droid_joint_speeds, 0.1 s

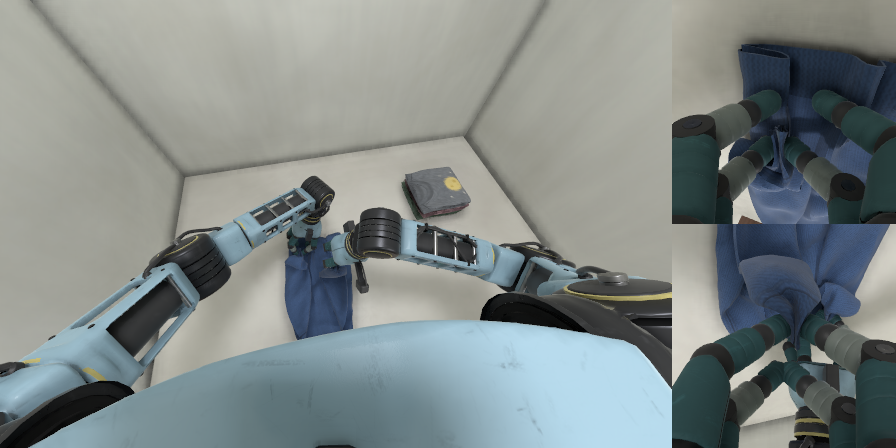R joints 22 39 -58 138 30 -92 -20, 324 -59 956, 27 24 -93, -7 97 23, 0, tips 18 -1 131, 19 15 131, -19 4 131, -19 -5 132. L joints 51 -2 -78 54 -131 101 -35, 422 42 828, -20 35 -92, -7 -94 -34, 19, tips 19 25 131, 19 -10 131, -19 -11 133, -19 5 132. Torso joints 796. Base. Camera 119 -14 1479, 49 -10 -87, -19 -98 0

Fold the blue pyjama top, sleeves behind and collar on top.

[0.00, 0.00, 0.00, 0.00, 0.00, 0.00, 0.00, 1.00, 0.000, 0.000, 0.000, 0.000, 0.000, 0.000, 0.000, 0.000, 0.000, 0.000, 0.000, 0.000, -0.05, 0.20, 0.11, 0.30, 0.08, -0.11, 0.04, 0.82, 0.000, 0.000, 0.000, 0.000, 0.000, 0.000, 0.000, 0.000, 0.000, 0.000, 0.000, 0.000, 0.000, 0.000, 0.000, 0.00]
